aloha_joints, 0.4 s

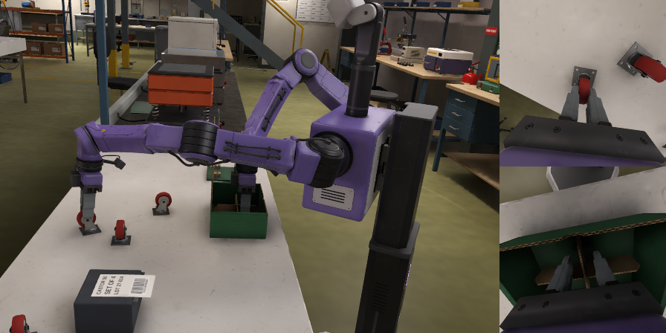R joints 133 -15 58 101 -29 -57 71, 322 118 42, 0 0 -100, -50 87 0, 40. L joints 103 35 54 45 -40 -91 89, 661 418 61, 6 9 -99, -85 53 0, 18. Torso joints 663. Base. Camera -210 1257 626, 39 -86 -33, -90 -44 7
[1.806, 0.612, 0.937, 0.785, -0.705, -1.580, 1.560, 0.20, 2.323, -0.263, 1.013, 1.766, -0.504, -1.001, 1.235, 0.43, 0.663, 0.000, 0.000, 0.000]

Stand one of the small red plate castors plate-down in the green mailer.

[2.029, 0.792, 0.888, 1.133, -0.829, -1.561, 1.594, 0.00, 2.394, -0.104, 1.067, 1.812, -0.456, -1.125, 1.140, 0.43, 0.664, 0.000, 0.000, 0.000]
